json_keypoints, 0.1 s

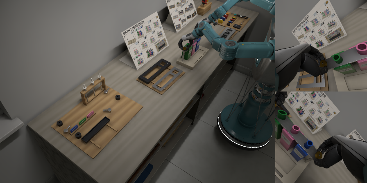R 591 -112 154, -1 -1 -100, 100 -7 -1, 27, tips 14 26 124, 24 67 125, 6 68 125. L 644 132 153, -1 0 -100, -99 -11 1, 25, tips 14 -27 124, 23 -68 125, 7 -67 124. Base. Camera 378 1563 1139, 29 -64 -72, -91 -42 1
{"right": {"points": [592.1, -111.2, 273.9, 567.7, -110.4, 154.1, 614.3, -113.5, 153.7], "thumb": [13.9, 25.7, 124.1], "index": [24.1, 66.9, 125.2], "middle": [6.3, 68.0, 125.4]}, "left": {"points": [644.6, 132.4, 273.4, 621.4, 129.5, 153.6, 666.1, 134.6, 153.2], "thumb": [14.3, -27.4, 123.7], "index": [23.3, -67.5, 125.1], "middle": [6.6, -67.3, 124.2]}, "base": [0.0, 0.0, 0.000]}

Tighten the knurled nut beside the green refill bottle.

{"right": {"points": [592.5, -112.3, 274.1, 568.9, -121.2, 154.4, 613.4, -103.9, 153.9], "thumb": [14.9, 24.9, 124.2], "index": [24.1, 67.9, 125.2], "middle": [6.3, 68.1, 125.4]}, "left": {"points": [645.1, 131.6, 273.4, 626.1, 119.6, 153.4, 664.3, 143.5, 153.4], "thumb": [14.2, -27.1, 123.7], "index": [23.6, -67.2, 125.0], "middle": [6.6, -66.8, 123.9]}, "base": [0.1, 0.2, 0.000]}
